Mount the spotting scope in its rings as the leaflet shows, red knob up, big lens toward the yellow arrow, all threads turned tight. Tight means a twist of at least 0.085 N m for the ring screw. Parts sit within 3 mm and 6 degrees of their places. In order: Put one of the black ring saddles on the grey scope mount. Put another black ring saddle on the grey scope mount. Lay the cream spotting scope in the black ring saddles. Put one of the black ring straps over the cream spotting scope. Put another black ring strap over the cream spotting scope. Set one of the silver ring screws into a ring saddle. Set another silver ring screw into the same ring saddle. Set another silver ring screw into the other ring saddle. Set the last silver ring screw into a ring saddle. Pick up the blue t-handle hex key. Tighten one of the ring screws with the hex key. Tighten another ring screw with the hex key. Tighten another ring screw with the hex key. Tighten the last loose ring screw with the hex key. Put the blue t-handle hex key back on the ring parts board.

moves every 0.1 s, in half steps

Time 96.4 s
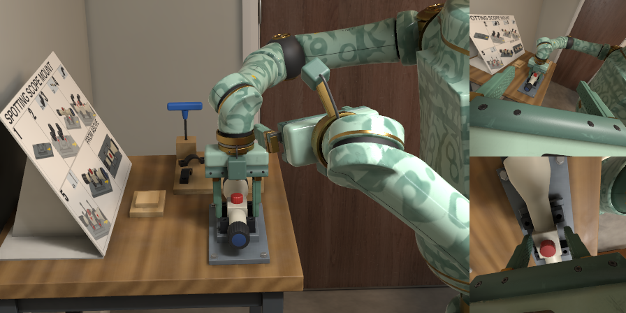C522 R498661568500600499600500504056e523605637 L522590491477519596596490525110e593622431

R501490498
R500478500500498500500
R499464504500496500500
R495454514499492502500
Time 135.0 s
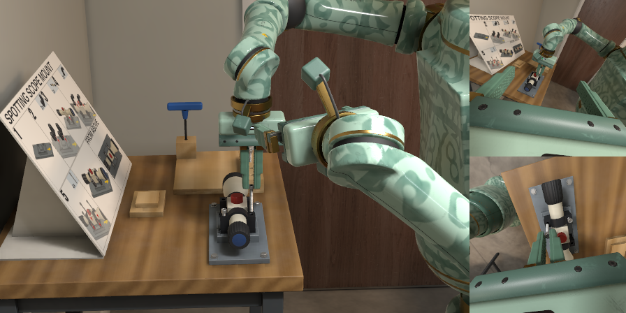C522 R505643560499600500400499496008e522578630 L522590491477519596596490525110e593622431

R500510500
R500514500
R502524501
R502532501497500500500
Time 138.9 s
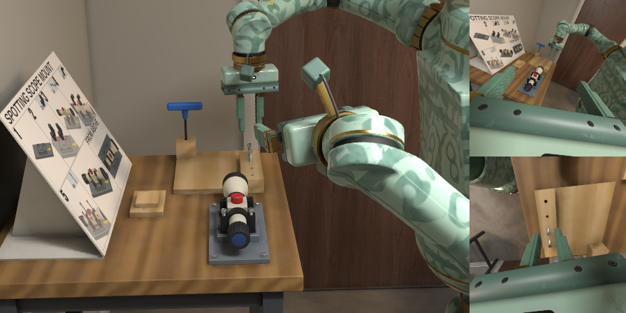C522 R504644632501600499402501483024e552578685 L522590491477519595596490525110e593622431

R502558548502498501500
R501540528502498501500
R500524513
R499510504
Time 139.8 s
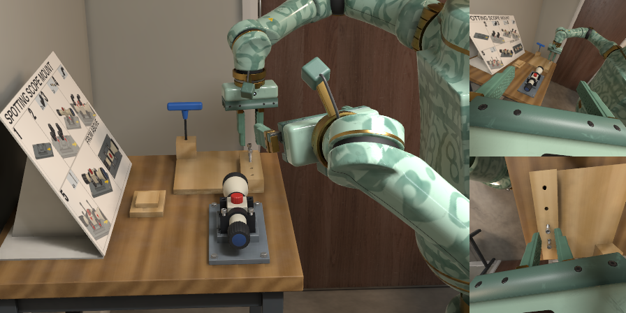C522 R504653638500600500402500482024e555583687 L522590491477519595596490525110e593622431

R500520500
R501516498
R501512498
hold
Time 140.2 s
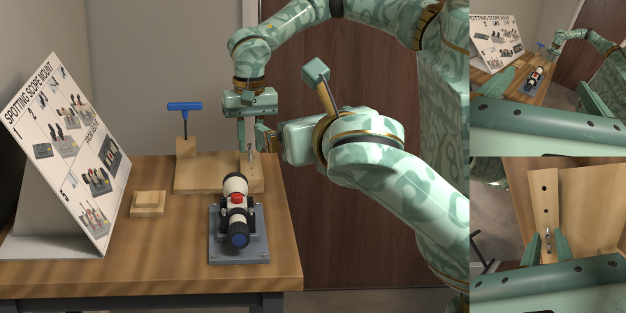C522 R504657638500600500402500482024e554584687 L522590491477519595596490525110e593622431

hold
R502498501499500502476
hold
hold
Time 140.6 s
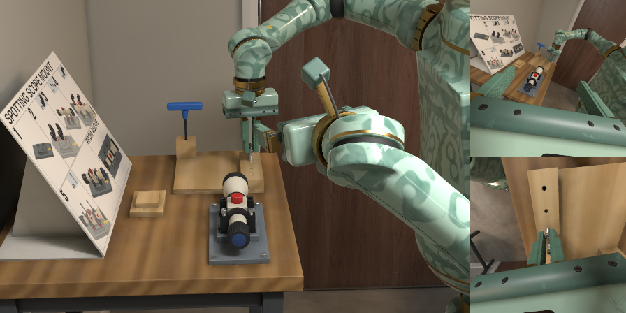C522 R505657638500600499402500482008e555584688 L522590491477519595596490525110e593622431

R500500500
hold
hold
R500494500e498492499
R500486500e498484496
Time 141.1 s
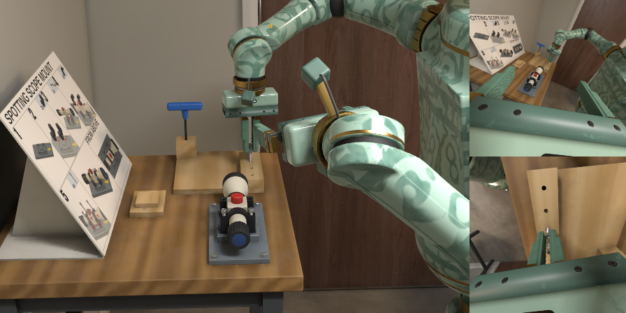C522 R504656638500600499402499482008e555584687 L522590491477519595596490525110e593622431

R500476500e501486498
R502466501e504488501
R503464500
R498458496
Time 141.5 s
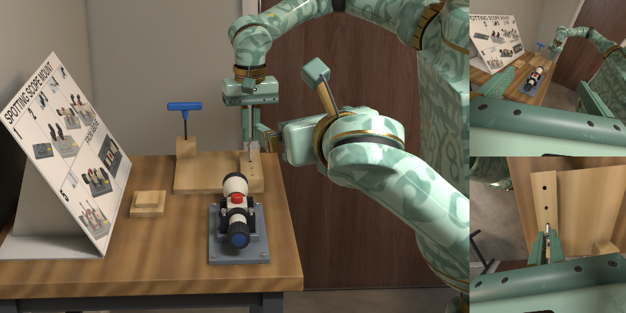C522 R504649638499600499402499482008e556581688 L522590491477519596596490525110e593622431

R496456482501502498500
R493454465
R490454443500504500500
R486454425500506500500
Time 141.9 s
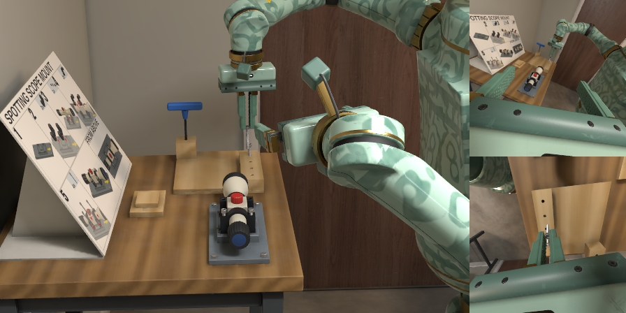C522 R502639628500600500401500484008e551577684 L522590491477519595596490525110e593622431

R482458410500506500500
R479466400500506500500
R478480395499506502500
R478492395499508502500
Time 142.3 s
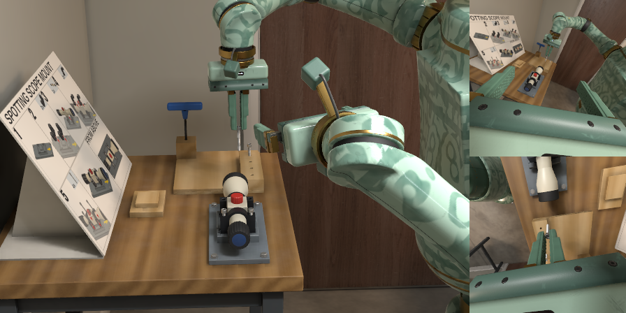C522 R498633607500600500401500489008e539572670 L522590491477519595596490525110e593622431

R478506395499508502500
R478516395499506502500
R480522399499506502500
R482524410499506502500
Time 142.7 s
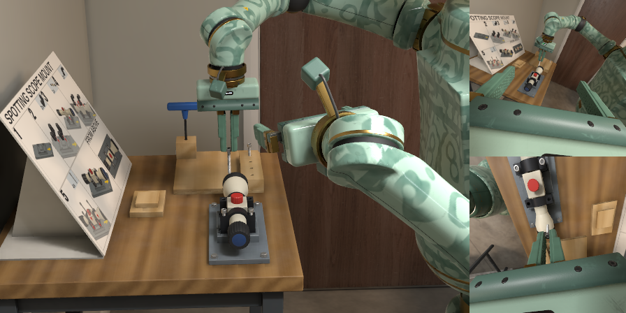C522 R494637585500600500400500494008e528573651 L522590491477519595596490525110e593622431

R485526429499506502500
R490526450
R495524474
R499518492
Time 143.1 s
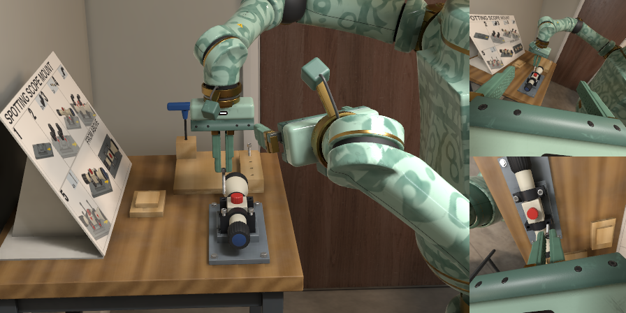C522 R492642576500600500400500496008e524577640 L522590491477519595596490525110e593622431

R500510500
hold
hold
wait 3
R500502500499500502500
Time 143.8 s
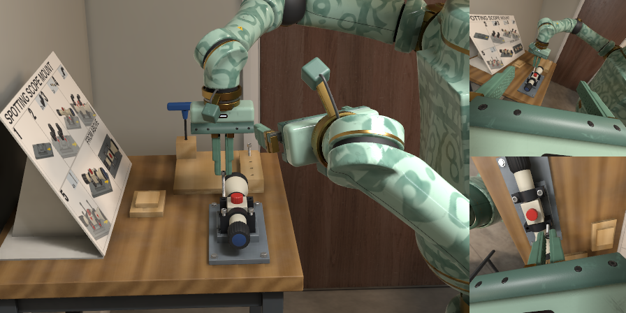C522 R492643576500600500400500496008e523578640 L522590491477519595596490525110e593622431

R500504500
R500508500
R502514501
R502524501
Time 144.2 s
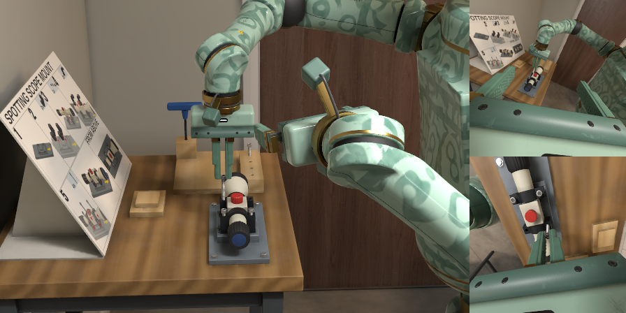C522 R492646576499600499400499496008e523579641 L522590491477519596596490525110e593622431

R500532500
R500534500
R500530500
R502520501
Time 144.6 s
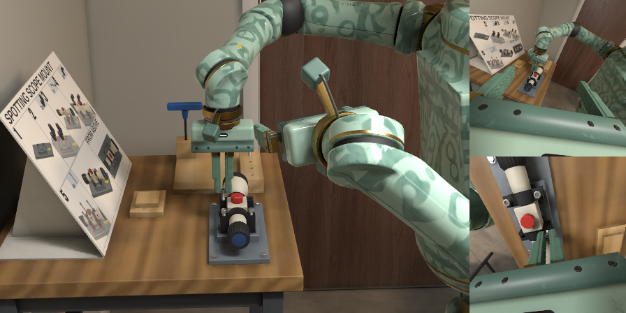C522 R492652576499600499400499496008e523583640 L522590491477519595596490525110e593622431

R502512501
hold
hold
hold
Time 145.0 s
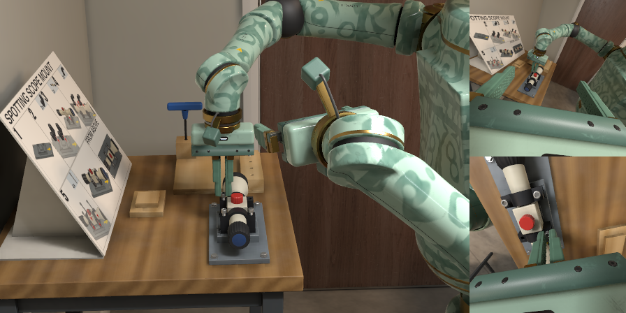C522 R492654576499600499400499496007e523584640 L522590491477519595596490525110e593622431

R500500500498500499510
hold
hold
hold
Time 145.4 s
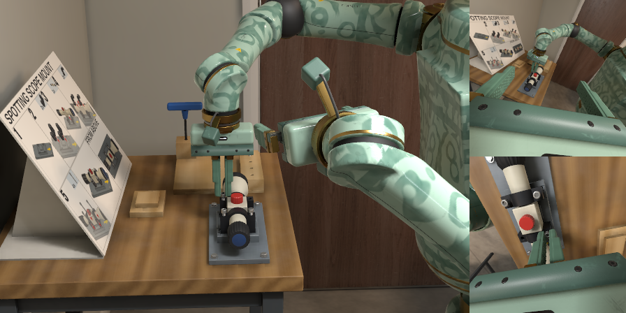C522 R492654576500600499400500496007e523584640 L522590491477519595596490525110e593622431

hold
hold
hold
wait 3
R503490502
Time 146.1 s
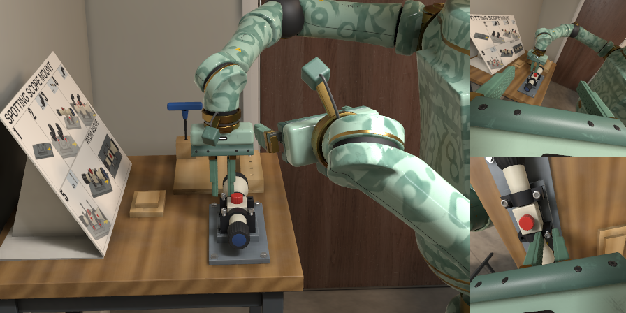C522 R492654576500600499400500496017e523584640 L522590491477519596596490525110e593622431

R504482508
R505474524
R508474543
R512480571
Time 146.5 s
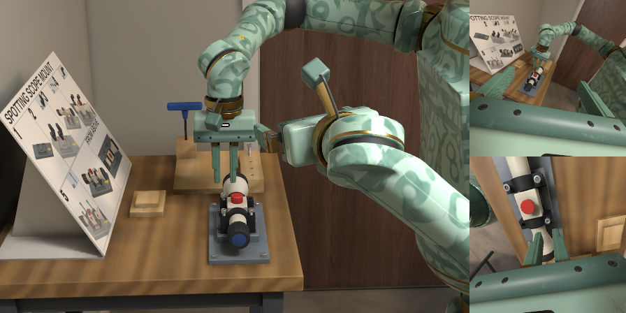C522 R493649582499600499400499496017e524581646 L522590491477519596596490525110e593622431

R518488593501500498505
R522494605
R521498610
R520500611
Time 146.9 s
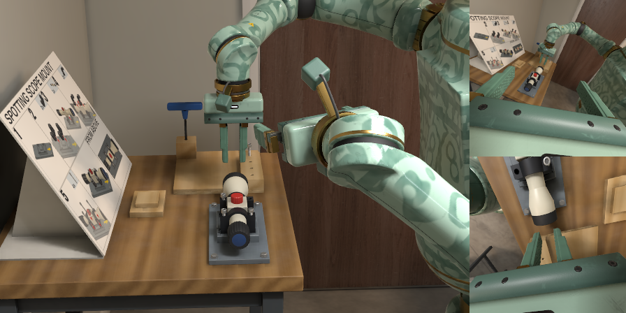C522 R497648605499600499400499496022e533580664 L522590491477519596596490525110e593622431

R521500613
R521502613501498498500
R521502613
R521502610
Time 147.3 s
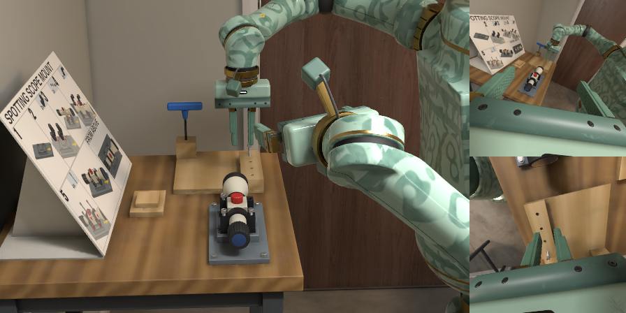C522 R501648629500600499400500495022e547580681 L522590491477519596596490525110e593622431

R520504604
R517510587
R513514567
R505514541
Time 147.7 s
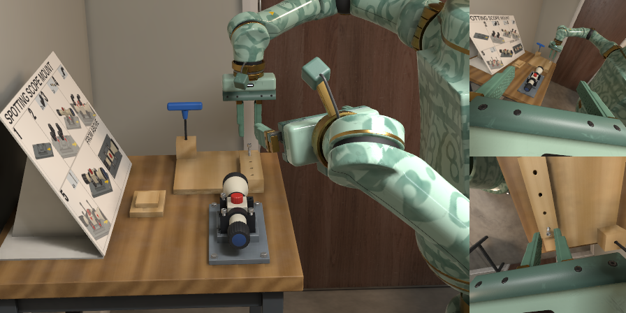C522 R504650645500600499400500495022e559583690 L522590491477519596596490525110e593622431

R503512520
R502508507
hold
hold
hold
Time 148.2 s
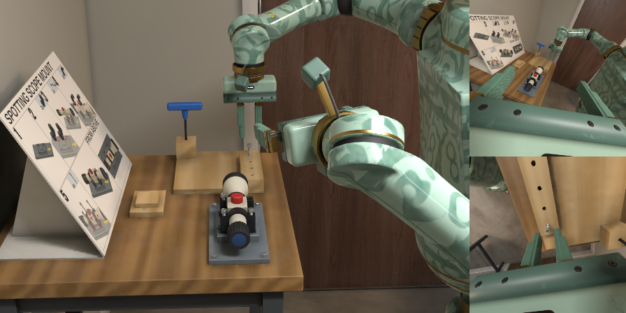C522 R504652647500600499400500495022e560584691 L522590491477519595596490525110e593622431

R500504500
R500510500
R498516499
R498520499
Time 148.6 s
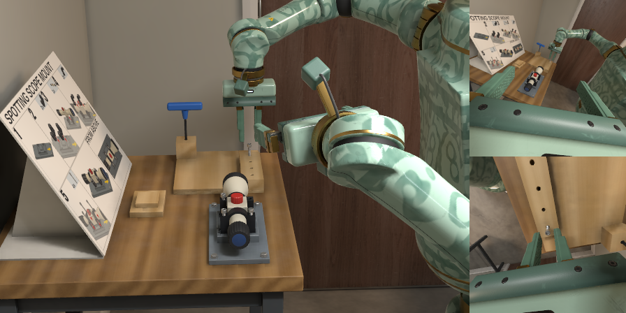C522 R504654647500600499400500495022e560584691 L522590491477519595596490525110e593622431

R500516500
R500512500
hold
hold
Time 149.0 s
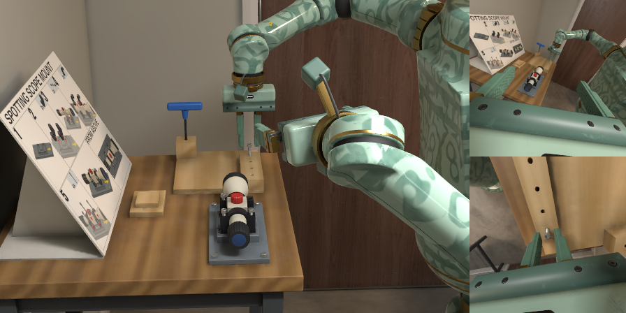C522 R504657647500600499400500495022e559585691 L522590491477519595596490525110e593622431

R503498500502500501477
hold
hold
R500500500
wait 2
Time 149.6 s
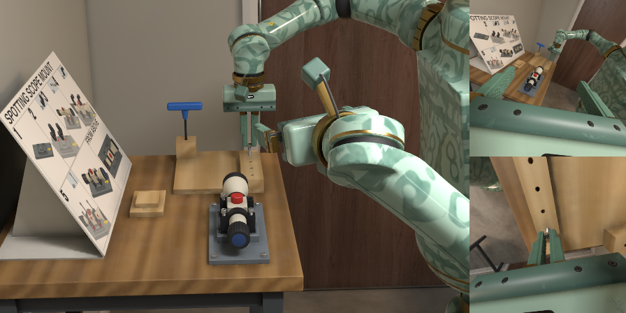C522 R504657647500600500400500495008e559585691 L522590491477519595596490525110e593622431

R500494500
R500488500
R500478500e503484500
R502470501
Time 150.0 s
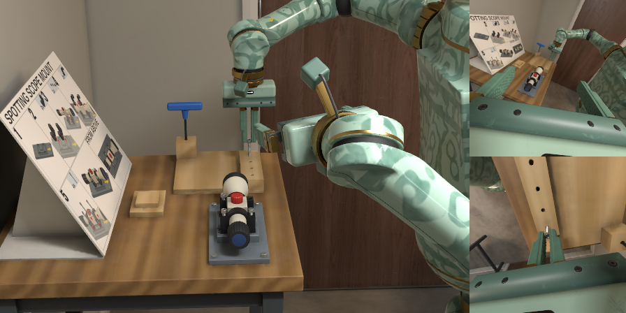C522 R504653647500600500400500495008e560584691 L522589491477519596596490525110e593621431

R503464500
R502464497
R498464486
R499470472
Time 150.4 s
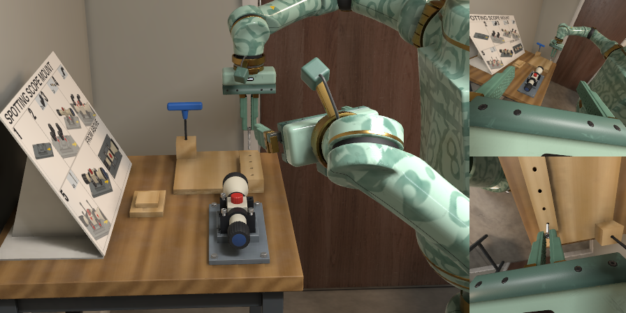C522 R504646645499600500400499495008e560581690 L522590491477519596596490525110e593621431

R501476448
R501482428
R501486411
R499488400
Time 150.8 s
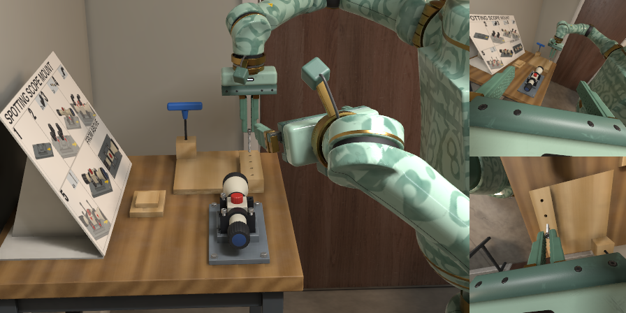C522 R504642629500600501400500495008e552578685 L522590491477519595596490525110e593621431

R500488396e439484445
R501490394e441486439
R498490394e443486433
R498486394e446486428
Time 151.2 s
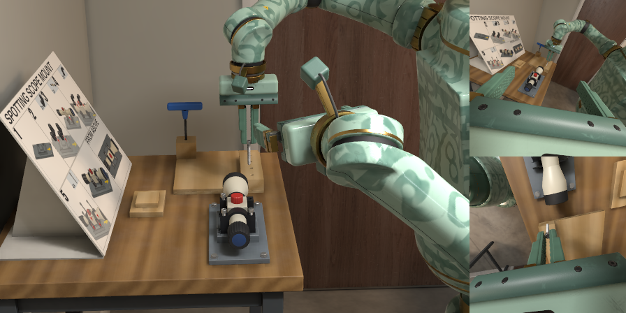C522 R504640606500600501400500495008e539575671 L522590491477519595596490525110e593621431

R501488394499502502500e448492422
R500490396e452498417
R500496403
R499502414
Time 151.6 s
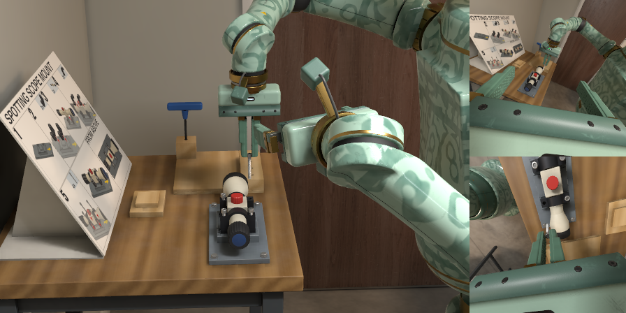C522 R504639584500600501400500496008e529574654 L522590491477519595596490525110e593622431

R500510436499500502500
R499516457
R498518479
R499514492
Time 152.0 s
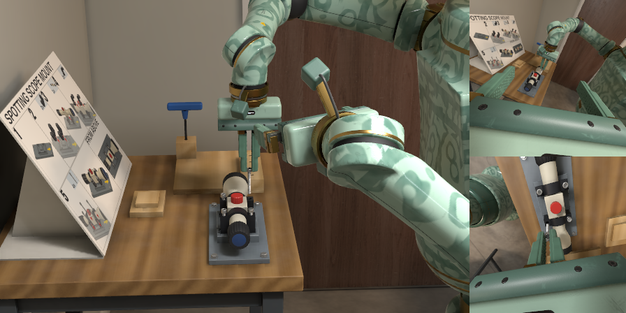C522 R504642576499600500400499496008e525576645 L522590491477519595596490525110e593622431

R501508498
R502502501
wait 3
R500500500
R500502500
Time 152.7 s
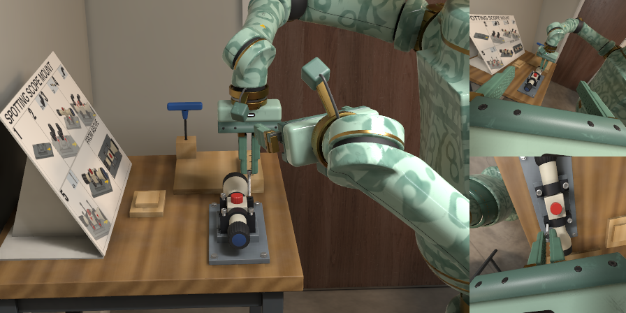C522 R504643576499600500400499496008e525576645 L522590491477519596596490525110e593622431

R502506501
R502510501498500499500
R502514501
R500524500
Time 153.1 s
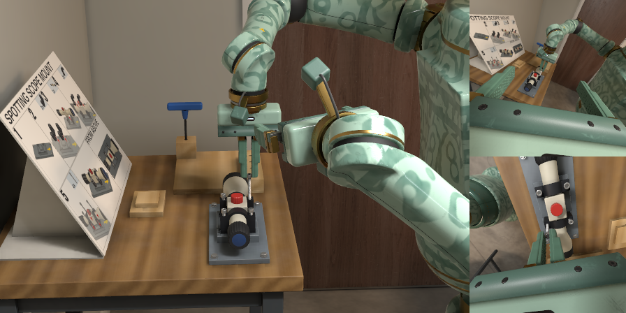C522 R504645576500600500400500496008e525578645 L522590491477519595596490525110e593622431

R500532500
R500534500
R500530500
R502520501
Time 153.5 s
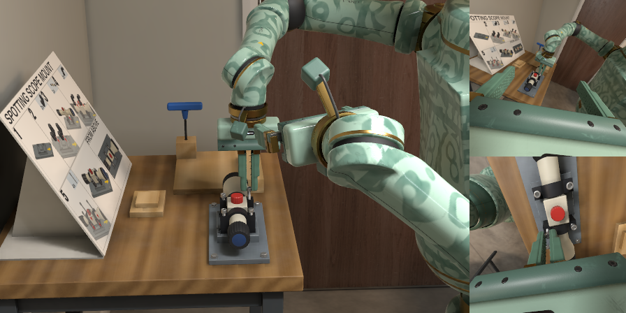C522 R504652576500600500400500496008e524582644 L522590491477519595596490525110e593622431

R502512501
hold
hold
hold
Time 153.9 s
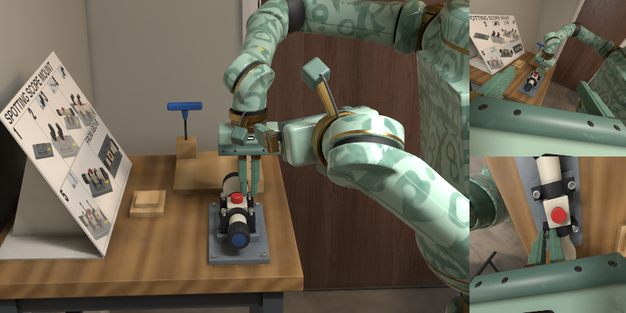C522 R504654576500600500400500496008e524583644 L522590491477519595596490525110e593622431

R500498500500500500510
R500498500500500500509
hold
hold
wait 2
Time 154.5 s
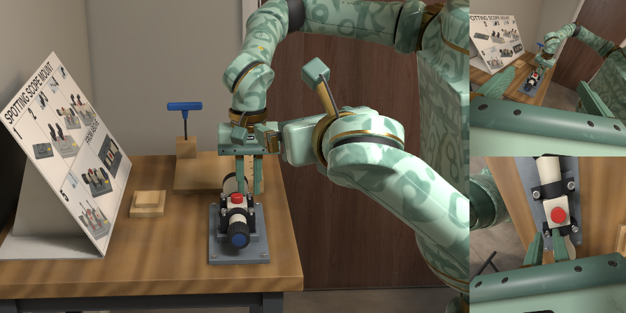C522 R503654576500600500400500496017e524583644 L522590491477519595596490525110e593622431

R502492501
R499482504500504500500
R493472520500512500500
R485466537500520500503
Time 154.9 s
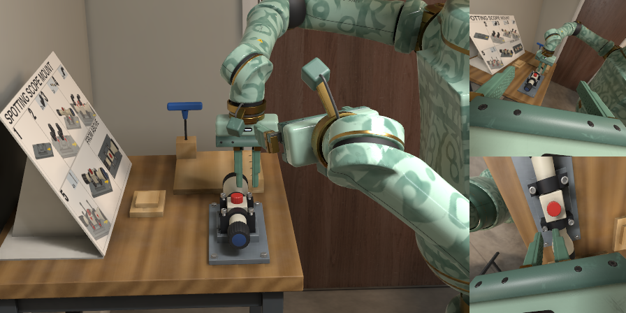C522 R502649579500600500400500502017e525581646 L522590491477519596596490525110e593622431

R476466559500530500500
R470468577500540500512
R465474588500548500500
R461476596500552500511
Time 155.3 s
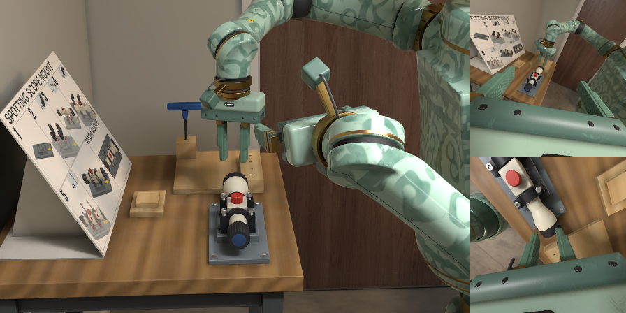C522 R495643596500600499405500532040e529578657 L522590491477519596596490525110e593622431

R460478597501554498500
R460478597501554498504
R459478599502554501500
R460478597502552501500
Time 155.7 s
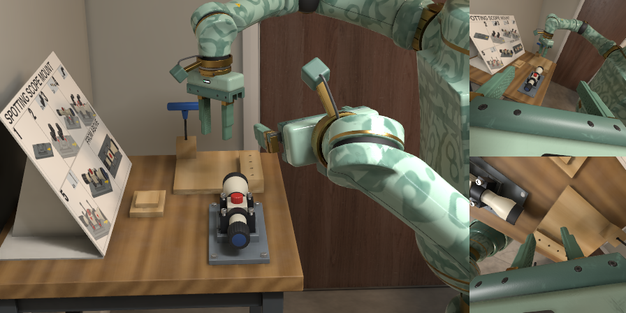C522 R487639617500600499426500567044e536577668 L522590491477519596596490525110e593622431

R460478597503552500500
R459478596503552500500
R459478596502552501500
R460478597500552500500
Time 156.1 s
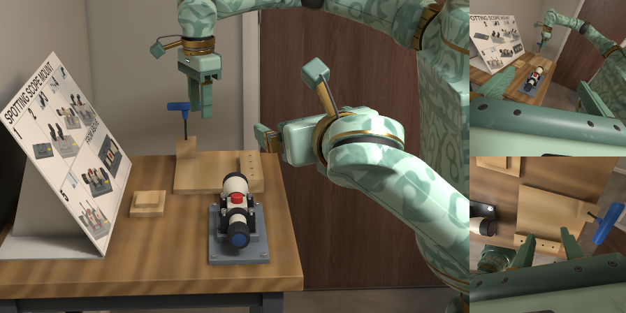C522 R478634637500600499456501590044e540577673 L522590491477519595596490525110e593622431

R461480596500552500500
R462482591502550501500
R469488576502542501500
R474496558503532500500
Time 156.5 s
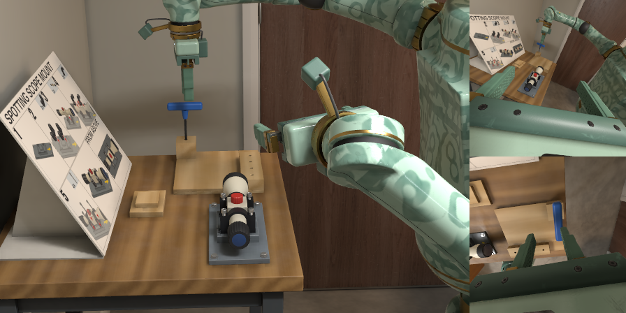C522 R470631655500600499489501599044e541576674 L522590491477519595596490525110e593622431

R483502537503520500500
R491504518502510501500
hold
hold
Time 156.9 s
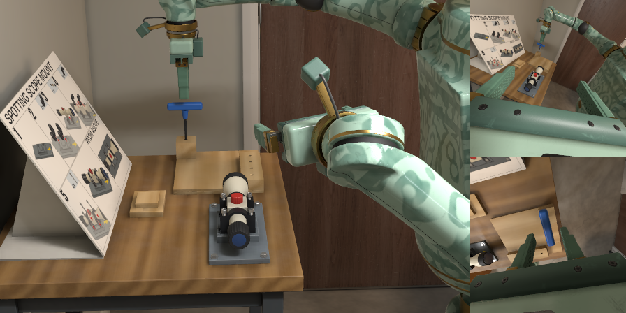C522 R469632659500600500496500600044e540577673 L522590491477519595596490525110e593622431

hold
R500500500
R500502500
R500508500
R501518498
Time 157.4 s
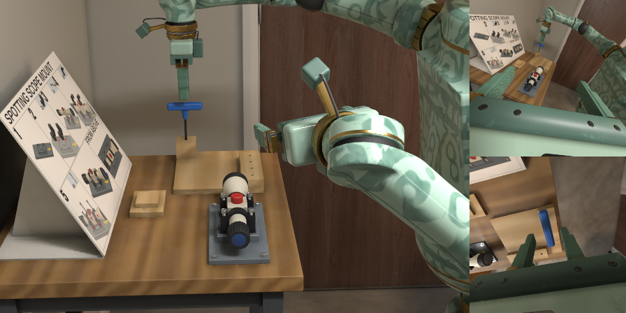C522 R469632659500600500496500600044e540577673 L522590491477519595596490525110e593622431

R501536498
R500550500
R502554501
R502548501
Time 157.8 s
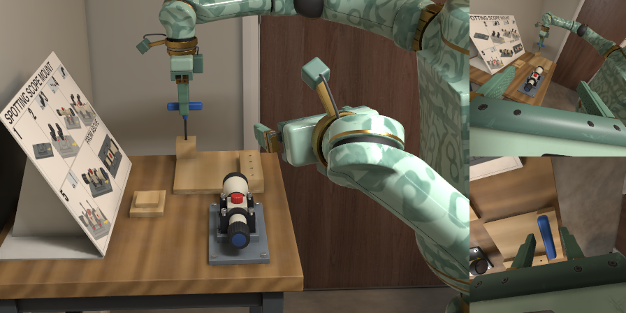C522 R469642659500600500496500600044e539582673 L522590491477519595596490525110e593622431

R500532500
R500518500
hold
hold
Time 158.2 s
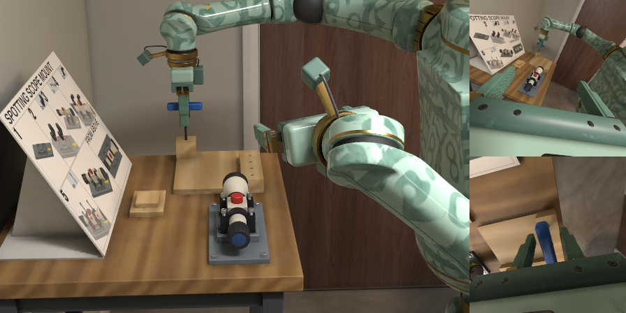C522 R468647659500600500496500600044e539585673 L522590491477519595596490525110e593622431

hold
R502500501500500500460
R502500501500500500460
R500500500500500500467
